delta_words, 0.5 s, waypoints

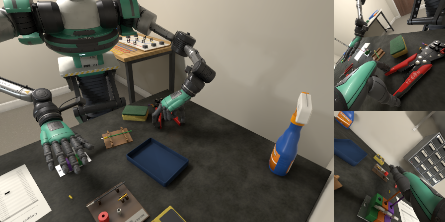R -255 422 374, 23 88 -42, 60 -46 -65, 28, tips 55 104 74, 27 144 97, 4 150 106, -17 145 97, -40 122 85. L 13 437 605, -2 100 -3, 98 2 21, 90, tips 14 4 125, 24 -101 125, 6 -102 126, -10 -40 61, -22 -40 55. Base. Camera 457, 0 54 84, 100 0 0

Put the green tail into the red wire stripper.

R right 22 up 42 away 49 tipaway 11 cw 2 tipright 4 open 1t500500500i500500500m500503496r500500500l500500500 L down 1 near 1 tipaway 0 close 15t501497500i500504501m500503500r500500500l500500500 B500500500
